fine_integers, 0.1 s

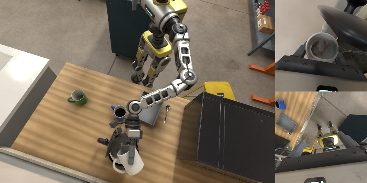R 277 34 487, 0 0 -100, 0 -100 0, 110. L 580 660 272, 50 80 -33, -4 -36 -93, 78. Camera 598 642 912, -27 -33 -90, -88 47 9
27741,3439,48719,-31396,0,1,11000,58044,66031,27161,-19009,3900,-4842,7752

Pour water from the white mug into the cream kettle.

27699,3392,48734,-31392,0,-6,11000,57957,65894,27248,-18732,3919,-4817,6699
